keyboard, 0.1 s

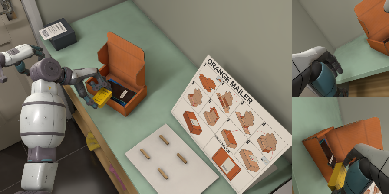R -176 1018 739, 52 79 -33, 54 -1 84, 46, tips 21 13 153, 22 103 154, 8 55 79. L -466 1034 908, 21 94 27, -59 34 -73, 45, tips 21 -25 153, 30 -90 154, 6 -91 155. Base. Camera 1932, 0 81 58, 100 0 0

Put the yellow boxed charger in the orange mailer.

R> a1 x15 L> x1
